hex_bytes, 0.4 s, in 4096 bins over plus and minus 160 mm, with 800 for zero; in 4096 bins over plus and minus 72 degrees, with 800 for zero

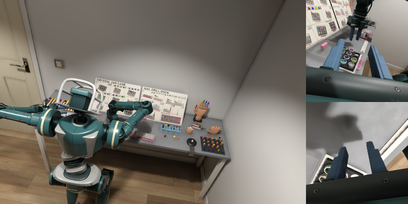R -148 1314 1269, 0 100 0, 64 0 -77, 35. L -506 1182 1228, 99 0 16, 16 -1 -99, 44. Base. Camera 1369, 10 63 77, 99 -16 0

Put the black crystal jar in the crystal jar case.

BF3A09825800800800AF88008008008008008009A9800800800
